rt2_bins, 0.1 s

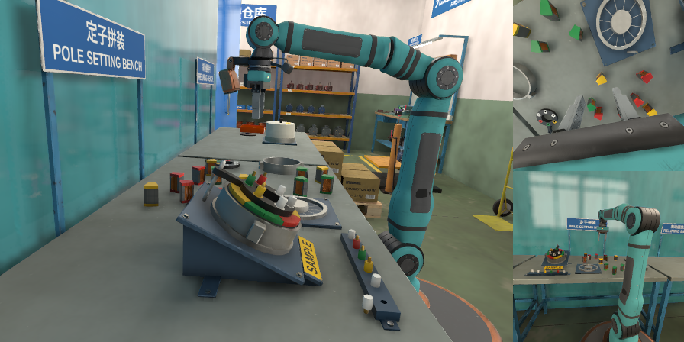R 510 243 249, -1 0 -100, -17 99 0, 51. Base. Camera 139 1194 321, 35 -91 -23, -93 -37 6

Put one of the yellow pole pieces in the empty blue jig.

0 132 129 110 128 128 139 136 128 128 128
